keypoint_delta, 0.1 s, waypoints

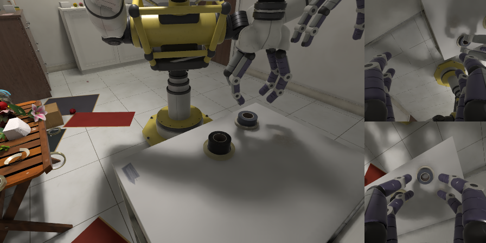R 244 307 620, 1 100 0, 99 -1 12, 80, tips 29 -53 235, 29 53 235, -29 52 235, -29 -52 234. L 511 137 700, 0 100 0, -99 0 -12, 202, tips 29 117 235, 29 -117 235, -29 -117 235, -29 117 235. Camera 436, -1 56 83, 100 2 0

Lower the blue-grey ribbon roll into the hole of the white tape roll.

R501485501494499499503500500t500500500i500500500m500500500r500500500 L500500500
